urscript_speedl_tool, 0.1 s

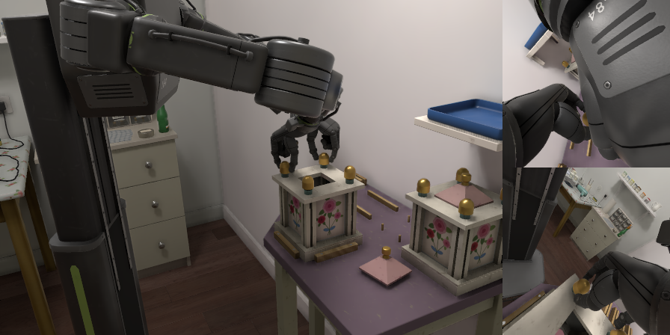R 54 377 931, 0 100 0, -65 1 76, 14, tips 12 20 104, 12 57 106, 6 36 62, -9 33 55, -18 33 50. L 149 377 971, 0 100 0, -88 0 48, 13, tips 12 -21 104, 12 -57 105, 6 -36 62, -8 -34 55, -18 -33 50. Base. Camera 555, -2 37 93, 100 6 0

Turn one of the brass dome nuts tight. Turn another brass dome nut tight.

speedl(in_tool([-0.002, -0.003, 0.007, 0.04, 0.02, 1.67]), a=5) # right
rq_move(253) # right
set_thumb([0.009, 0.086, -0.021]) # right
set_index([0.013, -0.058, -0.021]) # right
set_middle([-0.005, -0.002, -0.022]) # right
set_ring([0.002, 0.003, -0.017]) # right
set_little([0.004, 0.005, -0.011]) # right
speedl(in_tool([0.003, 0.000, 0.007, -0.04, -0.01, 1.72]), a=5) # left
rq_move(254) # left
set_thumb([0.005, -0.074, -0.020]) # left
set_index([0.010, 0.070, -0.019]) # left
set_middle([0.000, 0.001, -0.017]) # left
set_ring([0.000, 0.000, -0.015]) # left
set_little([0.009, 0.001, -0.013]) # left
set_base([0.000, 0.000, 0.00])
